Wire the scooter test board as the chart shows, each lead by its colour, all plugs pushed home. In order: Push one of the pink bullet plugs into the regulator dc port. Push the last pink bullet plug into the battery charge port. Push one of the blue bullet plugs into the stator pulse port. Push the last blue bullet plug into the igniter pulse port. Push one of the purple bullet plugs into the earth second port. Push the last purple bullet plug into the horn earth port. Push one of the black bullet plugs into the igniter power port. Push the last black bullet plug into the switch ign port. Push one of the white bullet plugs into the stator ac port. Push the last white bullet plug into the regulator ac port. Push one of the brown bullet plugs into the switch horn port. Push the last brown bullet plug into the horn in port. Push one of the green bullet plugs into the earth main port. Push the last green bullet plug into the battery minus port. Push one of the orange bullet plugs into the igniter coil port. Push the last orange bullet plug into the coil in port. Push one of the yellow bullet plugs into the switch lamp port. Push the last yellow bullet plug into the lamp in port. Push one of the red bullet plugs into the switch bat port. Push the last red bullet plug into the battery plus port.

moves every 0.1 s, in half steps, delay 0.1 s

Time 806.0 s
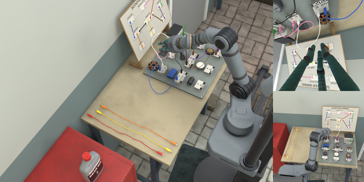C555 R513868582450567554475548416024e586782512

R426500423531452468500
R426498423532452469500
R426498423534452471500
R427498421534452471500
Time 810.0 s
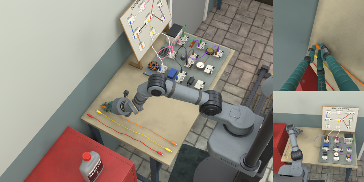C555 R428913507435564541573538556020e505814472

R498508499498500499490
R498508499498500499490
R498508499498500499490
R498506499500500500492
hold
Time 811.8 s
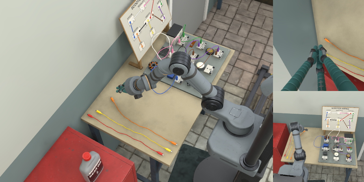C555 R453882518440572536579560512007e531786481

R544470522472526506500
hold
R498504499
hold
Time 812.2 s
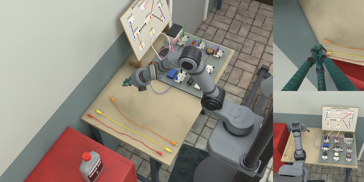C555 R461877522442575533576564490007e542780483

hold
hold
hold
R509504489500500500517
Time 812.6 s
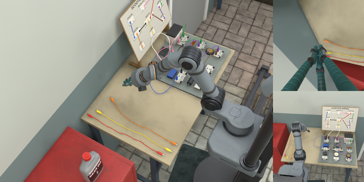C555 R461877522443575533577563490007e542780483

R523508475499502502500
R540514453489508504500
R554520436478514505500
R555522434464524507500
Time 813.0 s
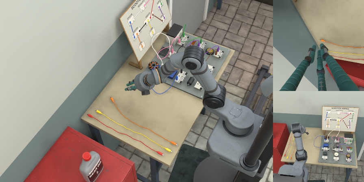C555 R467879515442575532575564483023e546779482

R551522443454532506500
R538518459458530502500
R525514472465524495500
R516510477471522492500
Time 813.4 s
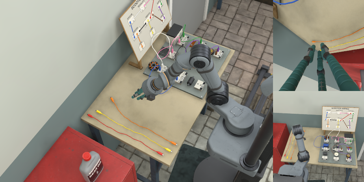C555 R476883504445580522566559453024e553777482

R513508477475520493500
R508506483482516493500
R509506489488512493500
R509506489492510494500
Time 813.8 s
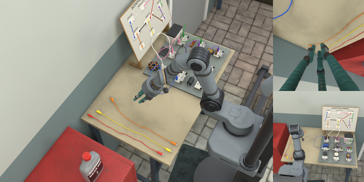C555 R479884500452587513560544433024e551775477

R509504489492510494500
R509504492492510494500e485502467
R509506492492510494500
R508506491492510494500
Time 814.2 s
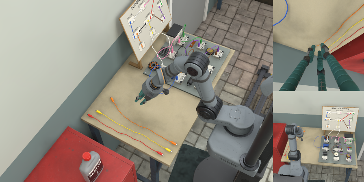C555 R481885497456589511556536426024e548775469

R509506492492510494500
R508504493492510494500
R509504489489514491500
R519508474479528481500
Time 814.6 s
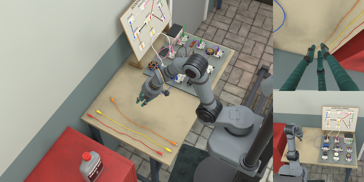C555 R483886495462592508552528419024e547776467

R530512460470544471500
R536514455469554462500
R538514453471556459500
R535514454474556456500
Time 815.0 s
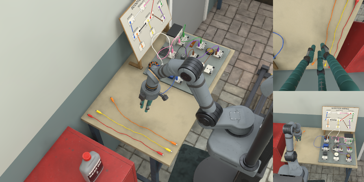C555 R490888487484599497524501403024e542778465

R535514451479558452500
R532514451483558451500
R533514449487556449500
R533514452494556447500
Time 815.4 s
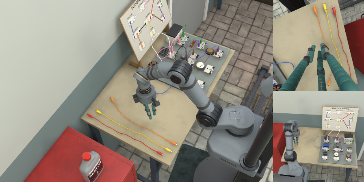C555 R497891477516597482477486404024e530784467

R532514451500554443500
R530514450501552442500
R533516449505550440500
R538522446510548439500
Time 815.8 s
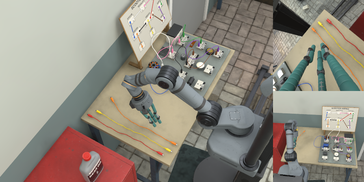C555 R504894466546584470438505422024e517796469

R543528440511542442500
R540542447508528458500
R532554464506516477500
R522546479
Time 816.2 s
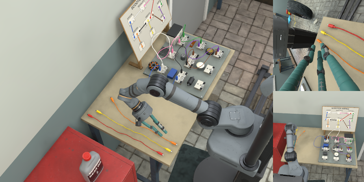C555 R513902455565565461428537441024e506812469

R512530492500502500500
R505514497
hold
hold
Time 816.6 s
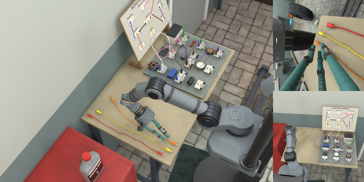C555 R515907452565564459427538443024e504816469

hold
R512504494
R524508489
R531514484
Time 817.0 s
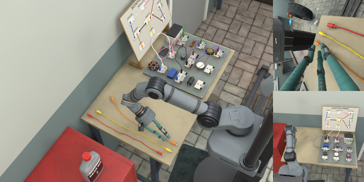C555 R517908452565564459427538443024e504816469

R528520484
R519518489502500501500
R509514495
R504510498
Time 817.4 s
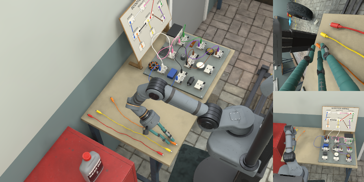C555 R522912449565565460427538443024e505815467

R501508498500500500497
R500506500
R498508499
hold
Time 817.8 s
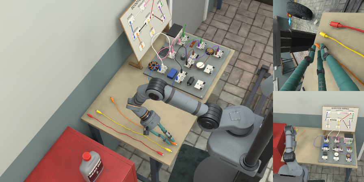C555 R522913449565565460427538444020e504816467

R500506497500500500490
R500506497500500500490
R500506497499500502491
hold
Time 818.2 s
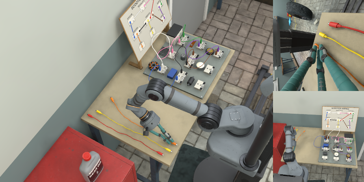C555 R522913449565564460427539444011e504816467

R502502501500500500497
hold
R500502500
hold
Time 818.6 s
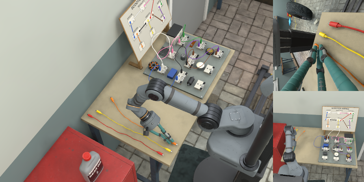C555 R522914449565564460427539444009e504816467

hold
R500488500
R500470503
R503444518500500503500
R507424539502500507500
